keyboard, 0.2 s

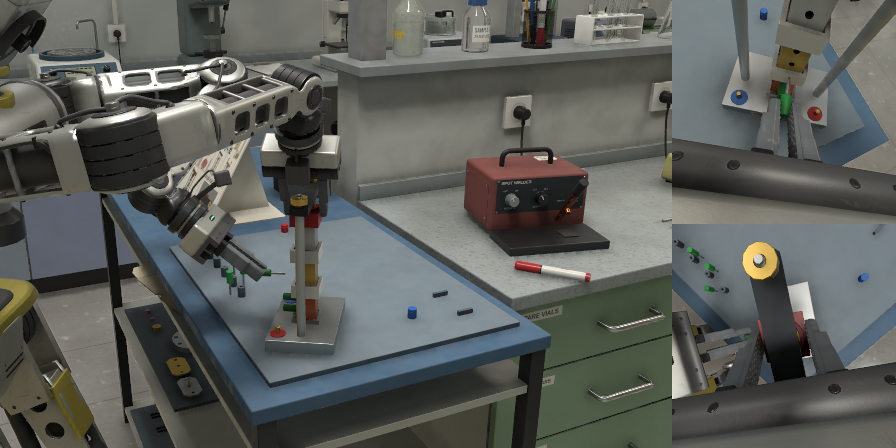R -45 385 1127, 5 92 38, 99 0 -12, 44. L -126 496 1138, 78 62 -10, -11 -2 -99, 10. Base. Camera 607, 0 34 94, 100 0 0

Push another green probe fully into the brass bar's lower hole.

R> a1 w1 x9 L> d5 x4
